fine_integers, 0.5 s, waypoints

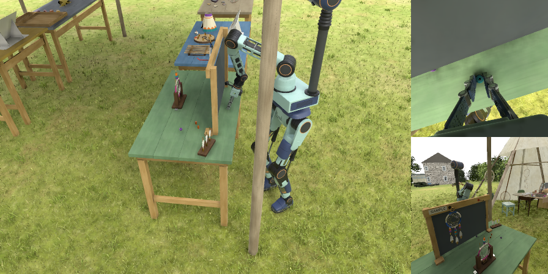R 232 -382 25, 26 -20 -94, -60 -80 0, 21. Base. Camera 1136 1476 1360, -28 -73 -62, -92 39 -5
23203,-38179,2460,28448,-9452,4826,2081,0,0,0

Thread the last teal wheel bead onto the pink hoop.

22087,-37547,13051,28451,-9437,4829,1512,0,-3,0
